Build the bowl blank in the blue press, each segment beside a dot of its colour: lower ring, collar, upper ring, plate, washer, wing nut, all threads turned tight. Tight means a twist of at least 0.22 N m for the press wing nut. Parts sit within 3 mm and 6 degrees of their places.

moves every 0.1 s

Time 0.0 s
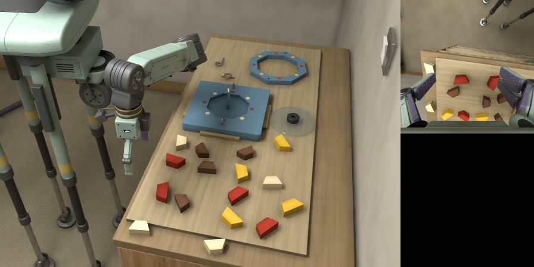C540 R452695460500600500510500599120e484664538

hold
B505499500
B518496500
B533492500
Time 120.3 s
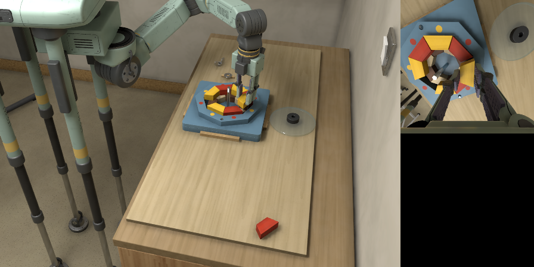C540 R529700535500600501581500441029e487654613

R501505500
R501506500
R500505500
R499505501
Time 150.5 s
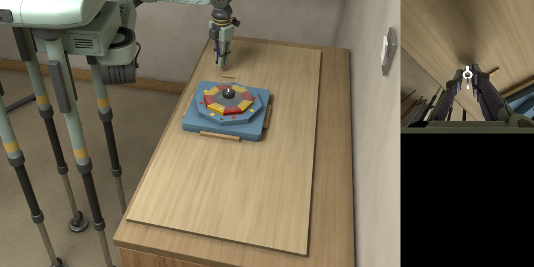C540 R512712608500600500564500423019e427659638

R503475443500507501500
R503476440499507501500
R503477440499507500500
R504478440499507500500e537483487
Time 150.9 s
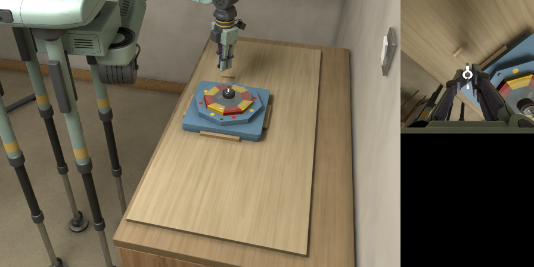C540 R514702584500600501555501417019e440650634

R504479439499508500500e547496488
R504480438499508500500e550497485
R503483441499507500500e545488478
R503486446500506500500e544493477
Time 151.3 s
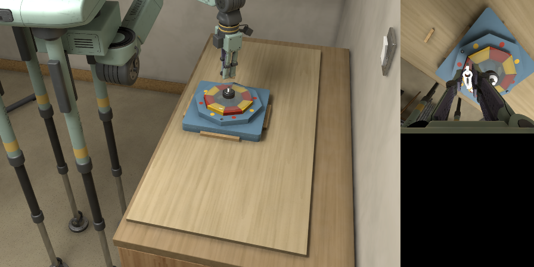C540 R515693558500600500546500411019e459646627

R503490455500505500500e541503481
R502496470499504500500e528504487
R501501486
R500503495
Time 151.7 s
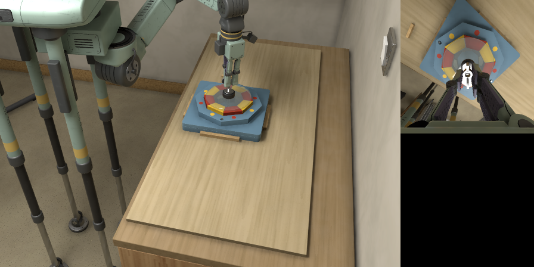C540 R516691544500600500541500409019e472646621

R501504499
hold
hold
R499500500
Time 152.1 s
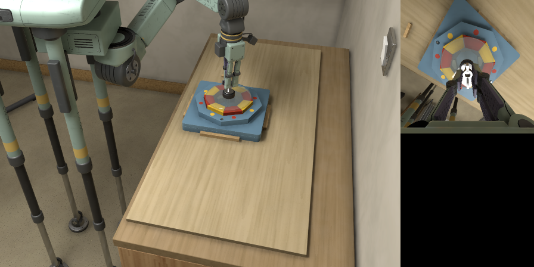C540 R516692544500600500541500409019e472646621

hold
hold
R500502501
R500504501
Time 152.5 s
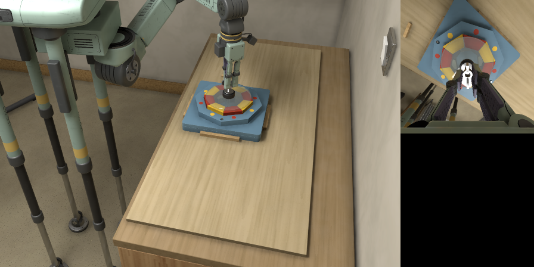C540 R516692544500600500541500409019e472646621

R500505501499500500500
R500505501
R500505501
R500505500
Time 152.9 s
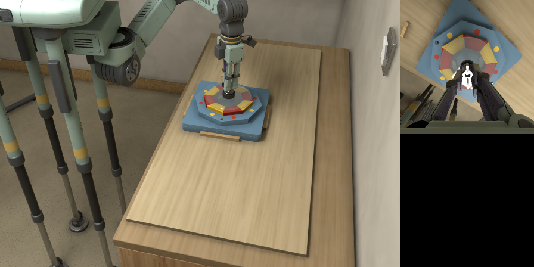C540 R516694544500600499541499409019e471648622

R500505500
R500503500
R500502500
R500502500
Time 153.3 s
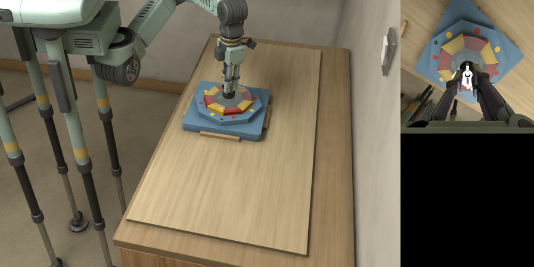C540 R516696544500600499541499409019e472648622

R500500500
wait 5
R500500500500502500500
R500500500500512500500
R500500500500524500500
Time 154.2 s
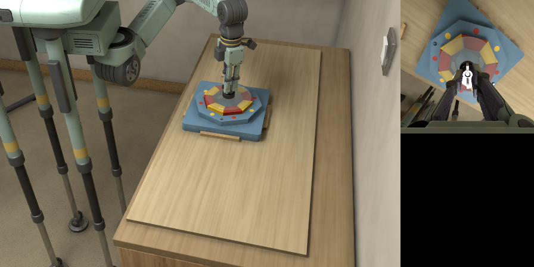C540 R516696544500600499534499406019e472649622

R500500500500539500500
R500500500500550500500
R501500500500556500500e509512499
R501500500500556500500e502501499
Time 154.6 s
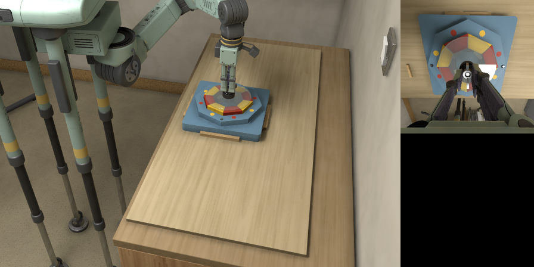C540 R516696544499600500467499405019e477657622

R500500500500556500500e500498499
R500500500500556500500e500497498
R500500500500557500500e499496499
R500500499500556500500e502501499
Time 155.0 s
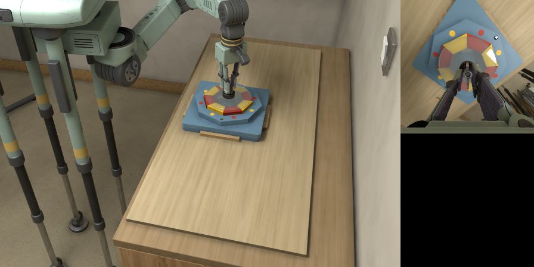C540 R516696544499600500413500451019e477656622

R500500499500557500500e501500499
R500500499500555500500e502503500
R500500500500546500500e499498500
R500500500500533500521e499498500
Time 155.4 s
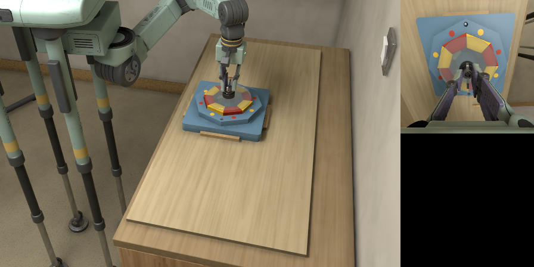C540 R517696544500600501404500528019e477656622

R500500500500518500500
hold
R500500500
hold
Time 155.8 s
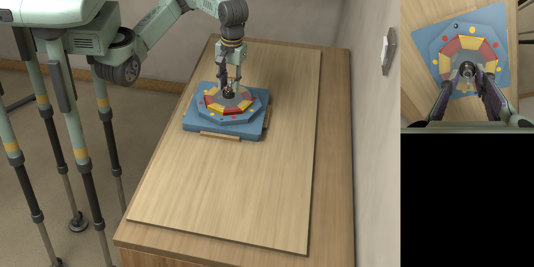C540 R517696544500600501413499549038e477656622

hold
hold
hold
R493495497500497500510
R486491494499494500500
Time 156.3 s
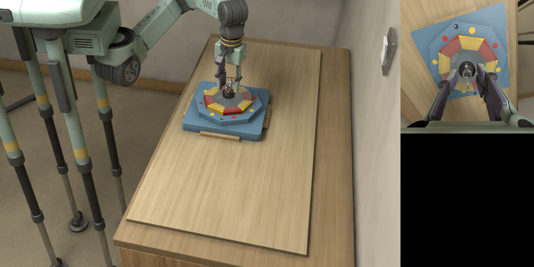C540 R515695543500600501412499547040e477655622

R481492492499491499500
R480497492500488500500
R479500496500487500500
R481500502500487500500
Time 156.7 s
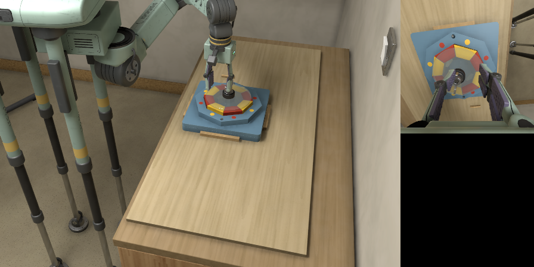C540 R508693540501600500406500535050e473651622

R484500510500487501500
R490500515500486501500
R498501518500486501500
R504500519500487500500
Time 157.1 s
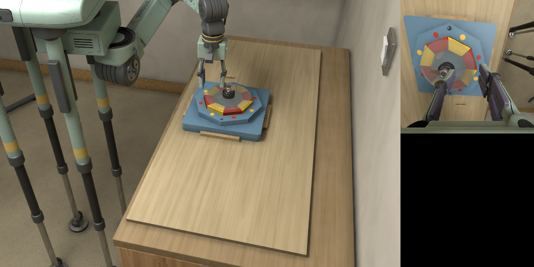C540 R503694546500600500401500514050e466650626

R511500515500487500500
R517500508500486500500
R520500500500486500500
R520500494500487500500
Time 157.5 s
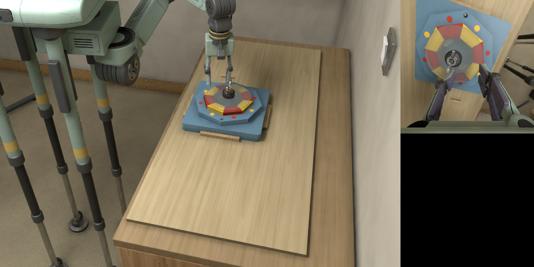C540 R509694550500600500400500494049e464648626

R517500485500487500500e518492486
R513501478500486499500e524498485
R507501475500487499500e522497485
R501500474500487499500e521498485
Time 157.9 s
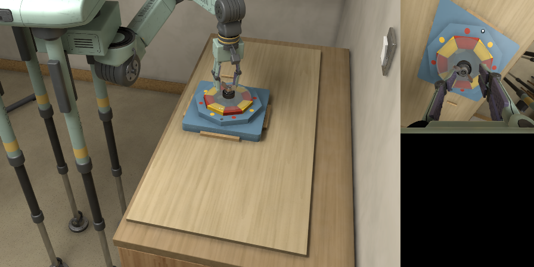C540 R514694542500600500404500474049e472646620

R493500477500487500500e517502489
R487500482500487500500e510501493
R483500490500487500500e504503499
R481500496499487500500e501507503
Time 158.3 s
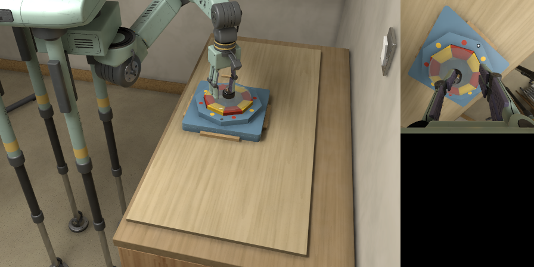C540 R510694534500600501411501455050e477646617

R483500505499487500500e493506509
R486500513500486500500e484501512
R492500518500486500500
R498500519500487501500
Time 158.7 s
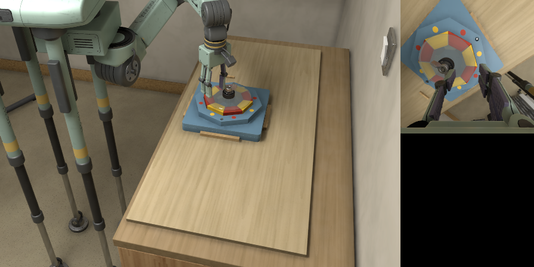C540 R504694538501600500421501438050e472648621

R507500517500487501500
R514501513500486500500
R520501507501486500500
R524500501501487500500
